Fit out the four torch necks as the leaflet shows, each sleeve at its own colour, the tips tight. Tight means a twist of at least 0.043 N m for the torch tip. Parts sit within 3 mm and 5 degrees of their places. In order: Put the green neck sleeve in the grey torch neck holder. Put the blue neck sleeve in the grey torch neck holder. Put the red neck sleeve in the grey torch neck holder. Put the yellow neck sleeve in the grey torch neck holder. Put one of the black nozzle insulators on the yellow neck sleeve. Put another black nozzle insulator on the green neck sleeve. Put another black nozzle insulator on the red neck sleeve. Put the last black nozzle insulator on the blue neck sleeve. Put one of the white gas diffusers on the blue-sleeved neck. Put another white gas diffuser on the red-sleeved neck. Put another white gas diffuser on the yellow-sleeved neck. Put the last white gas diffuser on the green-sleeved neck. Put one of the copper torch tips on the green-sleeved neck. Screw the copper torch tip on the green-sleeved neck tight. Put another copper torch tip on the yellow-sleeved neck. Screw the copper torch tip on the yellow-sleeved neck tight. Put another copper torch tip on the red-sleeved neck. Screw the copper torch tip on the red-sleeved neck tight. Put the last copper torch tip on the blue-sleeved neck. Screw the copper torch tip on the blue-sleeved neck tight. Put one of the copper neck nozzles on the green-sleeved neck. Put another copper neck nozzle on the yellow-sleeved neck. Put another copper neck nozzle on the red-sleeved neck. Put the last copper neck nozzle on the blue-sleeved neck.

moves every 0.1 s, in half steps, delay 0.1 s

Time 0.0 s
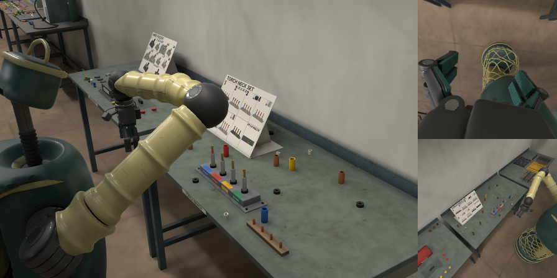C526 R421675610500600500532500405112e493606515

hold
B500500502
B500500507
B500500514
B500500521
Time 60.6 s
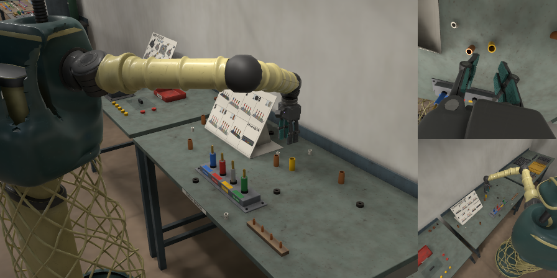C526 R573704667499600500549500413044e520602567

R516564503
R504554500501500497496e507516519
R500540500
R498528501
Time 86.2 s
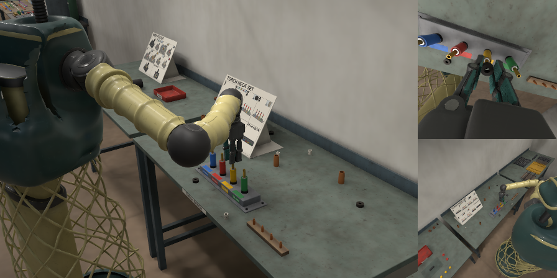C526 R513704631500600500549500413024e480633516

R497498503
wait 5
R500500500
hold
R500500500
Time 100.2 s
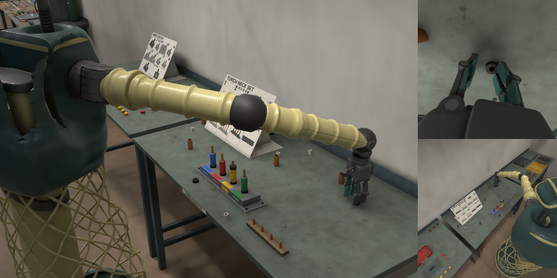C526 R623735601497600503525503403047e518627562

hold
R494504502
R497504503e511538530
R498504501e508548527
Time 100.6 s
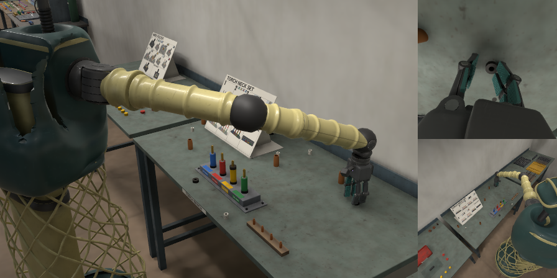C526 R623735601497600503525503403047e518627562

hold
R495506498e511536534
R496506501
R496508500e511540534
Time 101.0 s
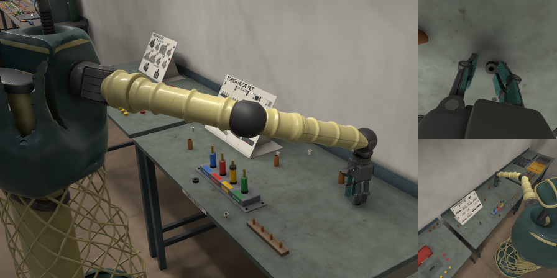C526 R624735601497600503525503403047e517631561

Re510548533
R496506501e509552535
R498508501e509552537
Re509554537
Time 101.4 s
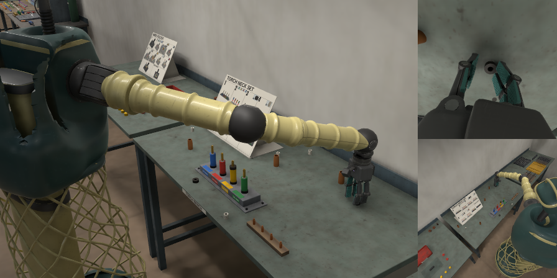C526 R624735601497600503525503403046e516634560

R498508505e508558538
R498508501e506558540
R500510500e506562540
Re506564538
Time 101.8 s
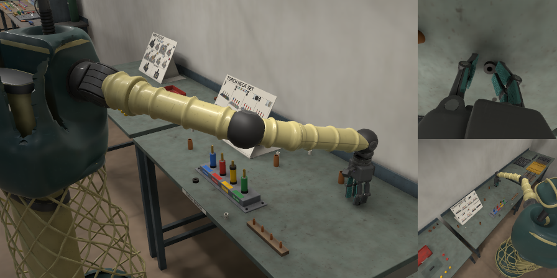C526 R624736600497600502525503403046e515638559

R499510503
R501510502
hold
R499506503499500498500
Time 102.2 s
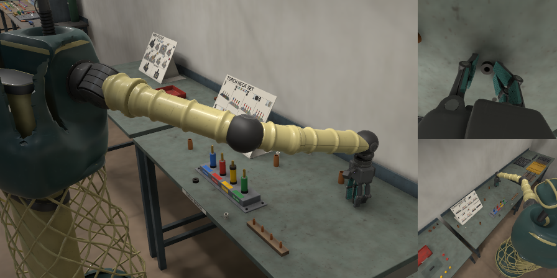C526 R625737600496600502525503403045e515642559

hold
R500500504502500499507
R500500504502500499500
hold
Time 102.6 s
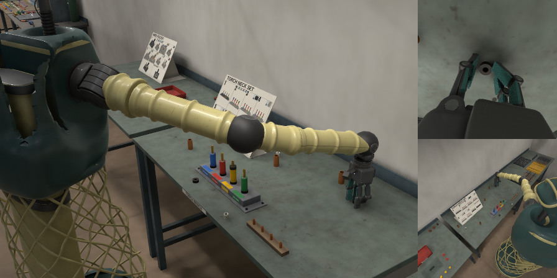C526 R625738600497600502524503403045e514642559

hold
hold
hold
hold
hold
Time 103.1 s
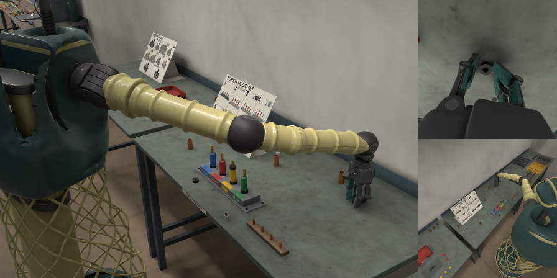C526 R625738600497600502524503403045e514641558

hold
hold
R499502503
R501504502
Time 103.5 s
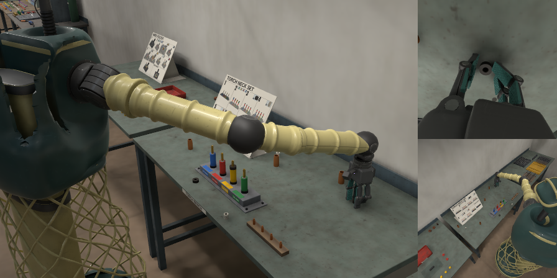C526 R625738600497600502524503403045e514641558

hold
hold
R501506502
hold
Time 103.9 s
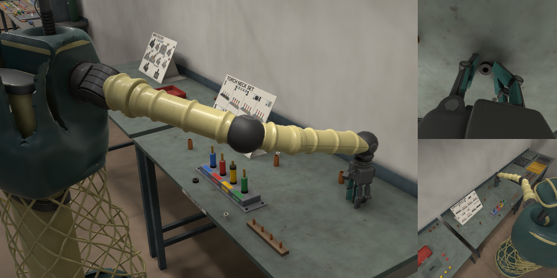C526 R625738600497600502524503403045e514641558

hold
hold
hold
hold
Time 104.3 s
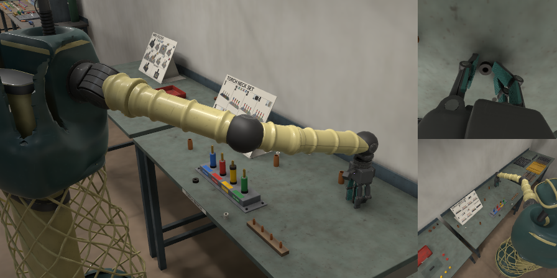C526 R625738599497600502524503403045e514642559

hold
hold
hold
hold
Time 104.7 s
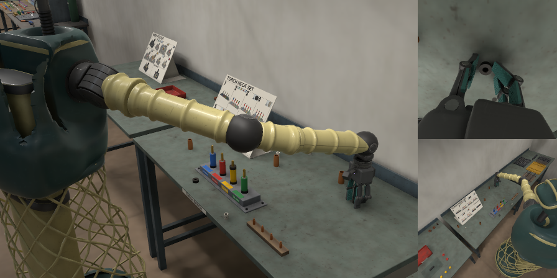C526 R625738600497600502524503403045e515642559

hold
hold
hold
hold
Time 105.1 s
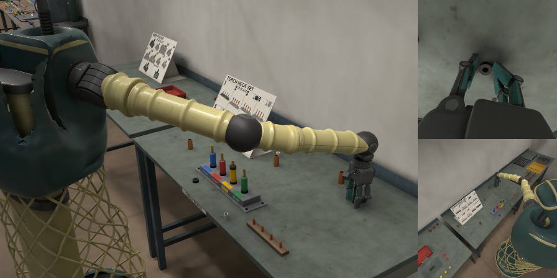C526 R625738599497600502524503403045e515643560

hold
hold
hold
hold
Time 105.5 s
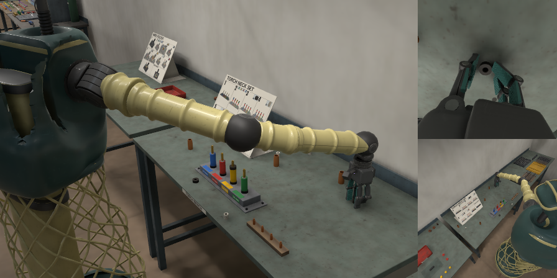C526 R625738599497600502524503403044e515643560

hold
hold
R499506503
hold
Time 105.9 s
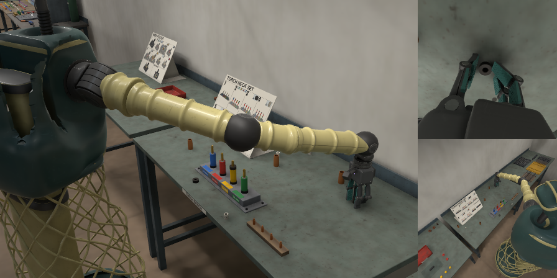C526 R625738599497600502524503403045e515644561

hold
hold
R500506504
hold
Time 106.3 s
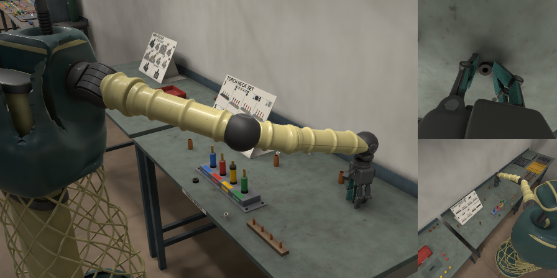C526 R625738599497600502524503403045e515644561

R500506504
hold
hold
hold
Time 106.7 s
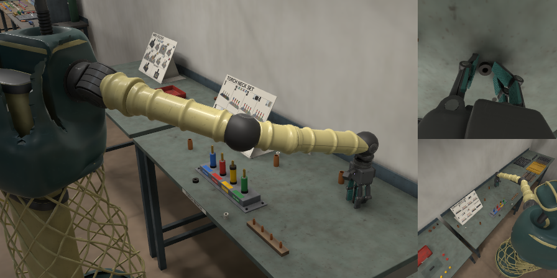C526 R625738599497600502524503403045e515644561

hold
hold
hold
hold
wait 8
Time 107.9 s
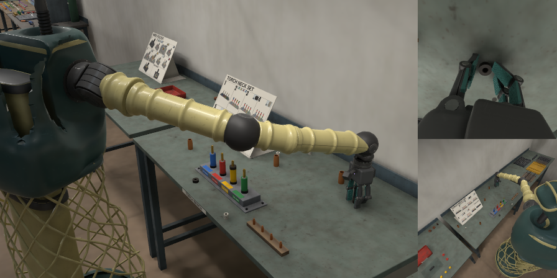C526 R625738599497600502524503403045e515644561

hold
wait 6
R499506509
R500506511e505530524 B501500497
R499506513 B502500494
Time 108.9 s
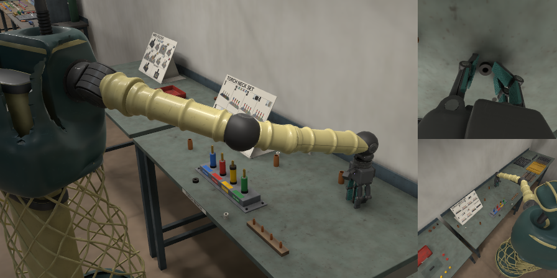C526 R625738600497600502524503403045e515644561

R498508511500498500500 B503500492
R495506515500498500500 B504500490
R495506521500498500500 B505500486
R495506525498496501500 B506500484
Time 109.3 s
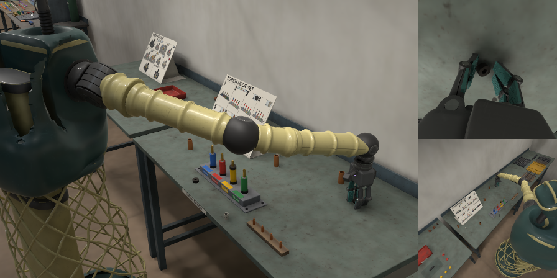C526 R625738596498600503523503403046e514646559

R494504534498494501500 B506500482
R495504544498494501500 B507500481
R497500492500500500500 B499500505
R501502497
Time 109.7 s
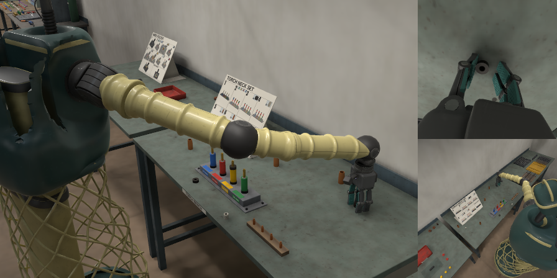C526 R624738592498600503522503402047e513647555

R502502527500498500500
R499504509501498502500
R494504485503500501490
R492504484503500501514
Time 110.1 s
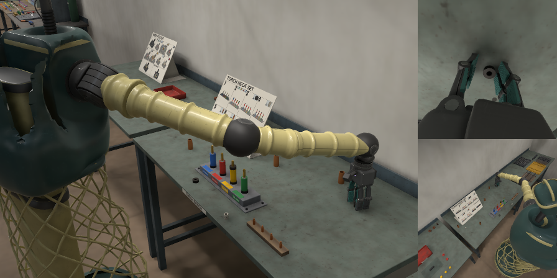C526 R625738596498600502523502403046e514646557

R493504492501502502505
R496504495
R500502496
R497504503
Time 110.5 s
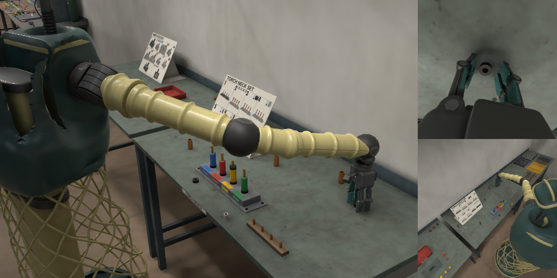C526 R624738594498600502522502403047e513645555

R496500500500500500500
hold
hold
hold
